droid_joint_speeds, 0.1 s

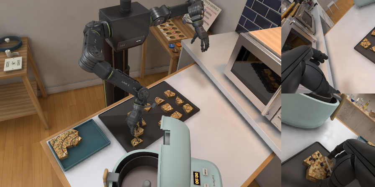R joints 100 31 -128 89 62 -74 143, 602 -240 65, 20 7 -98, 35 -94 0, 31, tips 12 9 104, 13 68 105, 5 37 55, -8 34 49, -17 33 45. L joints 154 86 -129 137 83 -80 51, 401 300 296, 0 -1 -100, -100 0 0, 81, tips 13 10 103, 18 -89 104, 3 -90 105, -11 -90 102, -24 -88 86. Torso joints 901. Base. Camera 1141 -608 991, -58 40 -71, 53 85 5

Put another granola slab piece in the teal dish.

[0.17, 0.62, -0.23, 0.29, -0.23, 0.15, -0.09, 0.80, 0.000, 0.000, 0.000, 0.000, 0.000, 0.000, 0.000, 0.000, 0.000, 0.000, 0.000, 0.000, 0.000, 0.000, 0.000, 0.00, 0.00, 0.00, 0.00, -0.01, 0.01, 0.00, 0.00, 0.000, 0.000, 0.000, 0.000, 0.000, 0.000, 0.000, 0.000, 0.000, 0.000, 0.000, 0.000, 0.000, 0.000, 0.000, 0.002, 0.000, 0.000, 0.00]
